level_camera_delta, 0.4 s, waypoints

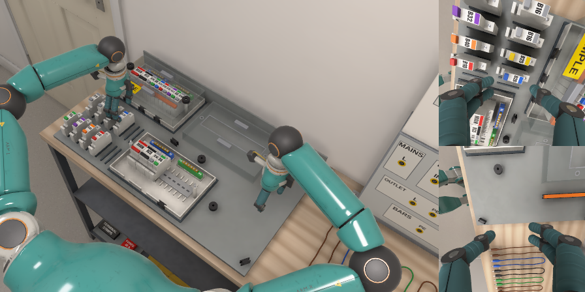R 179 939 539, 0 100 1, 60 -1 80, 55, tips 0 -37 146, 12 36 147, -12 36 147. L -248 1009 883, -1 100 -1, 39 1 92, 60, tips 0 39 145, 12 -38 146, -12 -39 147. Base. Camera 1126, 4 80 60, 100 -6 0

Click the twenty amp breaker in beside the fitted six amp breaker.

R500500500500500500501t500501500i500500500m500500500 L500543500501500499499t500500500i500500500m500500500 B500500500
